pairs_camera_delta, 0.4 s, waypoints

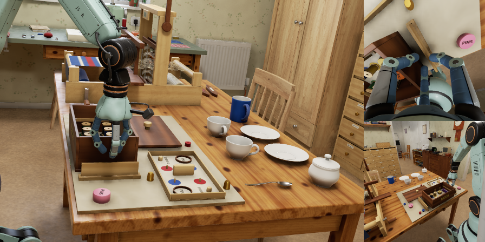R -183 74 1089, -12 94 32, -67 16 -73, 26, tips 0 -22 147, 18 11 146, -18 11 146. Base. Camera 524, 12 -94 -31

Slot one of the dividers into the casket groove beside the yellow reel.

position x=-4 y=+29 z=+10 rotation rx=-0.2 ry=+0.1 rz=-0.1 grip=+1 thumb thumb_x=+0 thumb_y=+0 thumb_z=-1 index index_x=+0 index_y=+0 index_z=+0 middle middle_x=+0 middle_y=+0 middle_z=+0 | base forward=+0 left=+0 turn_left=+0.0
